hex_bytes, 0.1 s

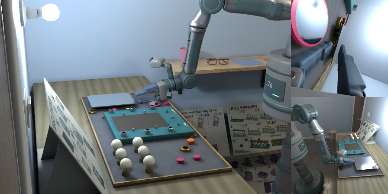R -29 614 1750, -94 23 -26, -22 -97 -6, 22. Base. Camera 663, 0 34 94, 100 -1 0

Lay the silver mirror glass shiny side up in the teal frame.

802801820800800800C0D800800800
